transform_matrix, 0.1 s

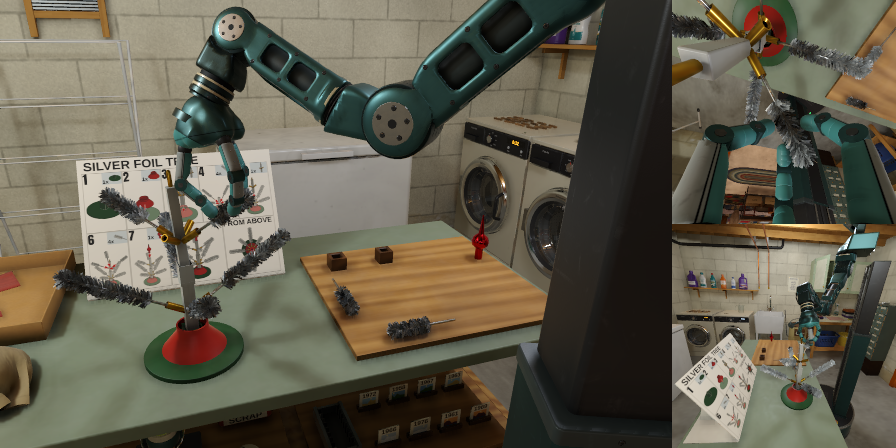R 193 478 286, -18 -20 -96, 25 -96 15, 34, tips 0 -21 151, 27 15 152, -20 11 151. Base. Camera -461 260 526, 93 8 -37, 8 -100 1
matrix: 0.951 0.252 -0.179 0.193 0.216 -0.956 -0.198 0.478 -0.221 0.150 -0.964 0.286; gripper: 0.034; thumb: 0.000 -0.021 0.151; index: 0.027 0.015 0.152; middle: -0.020 0.011 0.151
base: 0.000 0.000 0.000

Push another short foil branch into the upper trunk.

matrix: 0.951 0.252 -0.178 0.195 0.217 -0.956 -0.197 0.484 -0.220 0.149 -0.964 0.282; gripper: 0.018; thumb: 0.001 -0.019 0.150; index: 0.007 0.004 0.143; middle: -0.012 0.014 0.149
